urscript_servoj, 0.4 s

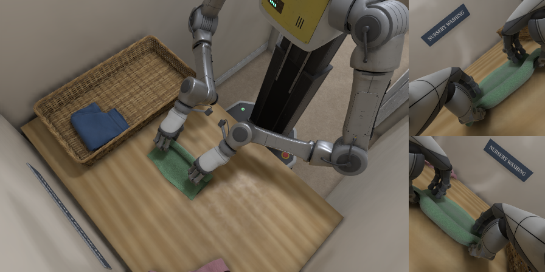R joints 15 16 -55 94 -20 -54 57, 563 -10 31, 23 6 -97, 94 26 24, 35, tips 14 25 134, 25 76 135, 7 76 135, -11 76 132. L joints 13 34 -61 103 -23 -60 80, 542 149 32, 24 -1 -97, -97 1 -24, 35, tips 14 -25 134, 25 -76 136, 6 -76 136, -11 -76 131. Torso joints 872. Base. Camera 809 440 1089, -31 -34 -89, -80 60 6
servoj([0.2563, 0.2804, -0.9651, 1.6340, -0.3469, -0.9390, 0.9949]) # right
rq_move(169) # right
set_thumb([0.014, 0.025, 0.134]) # right
set_index([0.025, 0.076, 0.135]) # right
set_middle([0.007, 0.076, 0.135]) # right
set_ring([-0.011, 0.076, 0.132]) # right
servoj([0.2356, 0.5990, -1.0565, 1.7994, -0.3992, -1.0550, 1.3876]) # left
rq_move(169) # left
set_thumb([0.014, -0.025, 0.134]) # left
set_index([0.025, -0.076, 0.136]) # left
set_middle([0.006, -0.076, 0.136]) # left
set_ring([-0.011, -0.076, 0.131]) # left
set_torso([0.872])
set_base([0.000, 0.000, 0.0000])

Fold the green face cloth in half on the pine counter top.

servoj([0.2612, 0.2900, -0.9706, 1.7012, -0.2948, -1.0232, 0.9556]) # right
rq_move(170) # right
set_index([0.024, 0.076, 0.135]) # right
set_ring([-0.011, 0.076, 0.131]) # right
servoj([0.2384, 0.6130, -1.0556, 1.8694, -0.3420, -1.1187, 1.3455]) # left
set_index([0.025, -0.077, 0.136]) # left
set_ring([-0.011, -0.076, 0.132]) # left
set_base([0.000, 0.000, -0.0002])
